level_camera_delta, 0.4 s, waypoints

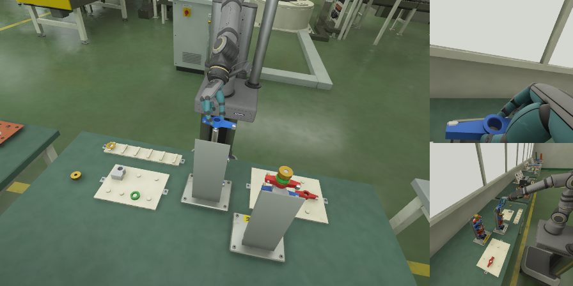R 42 389 535, 28 84 -47, -72 -14 -68, 15, tips 15 20 105, 12 57 105, 6 38 53. Base. Camera 721, 7 66 75, 100 -10 0

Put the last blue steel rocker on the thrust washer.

R500550500500498500486t500515496i502486496m500500500 B500500500
